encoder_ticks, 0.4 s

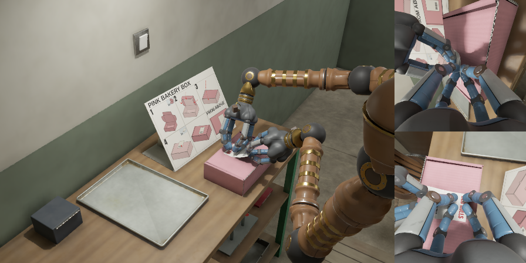R joints 27 64 -82 57 100 -79 46, 772 -68 941, -22 54 -81, 87 -26 -41, 20, tips 0 -22 179, 22 0 179, 2 18 177, -19 -2 177. L joints -7 18 -46 98 -34 -86 106, 693 -93 952, 77 16 -61, -28 -78 -56, 3, tips 0 11 180, 13 0 180, 1 -12 180, -12 0 179. Torso joints 461. Base. Camera -127 918 1936, 61 -55 -57, -66 -75 0
2357,2777,1110,2696,3189,1151,2572,20,0,-22,179,22,0,179,2,18,177,-19,-2,177,1970,2252,1524,3165,1664,1068,3253,3,0,11,180,13,0,180,1,-12,180,-12,0,179,461,0,0,2048

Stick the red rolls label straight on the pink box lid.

2353,2773,1110,2686,3189,1152,2566,30,0,-22,179,21,0,179,-3,27,182,-26,4,181,1981,2237,1528,3181,1667,1084,3253,10,0,15,180,17,0,180,1,-14,180,-15,-1,179,461,0,0,2048
